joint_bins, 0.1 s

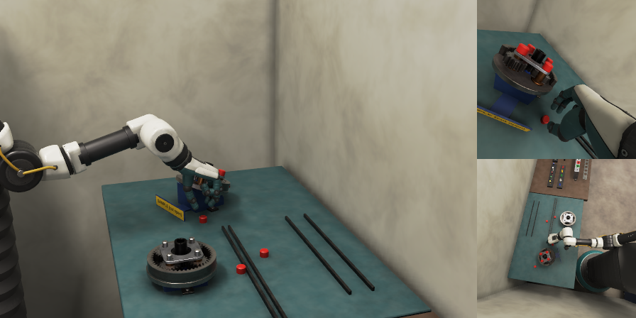R joints 23 -1 81 4 -65 -8, 581 -210 904, 4 1 -100, 99 13 4, 23, tips 15 28 124, 24 66 125, 6 66 125, -10 40 66, -21 39 59. Torso joints 459. Base. Camera 98 -1492 1491, 39 86 -33, 91 -42 -1

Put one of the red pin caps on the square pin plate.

128 128 128 128 128 128 63 128 128 128 128 128 128 128 128 128 128 128 128 128 128 128 128 128 128 128
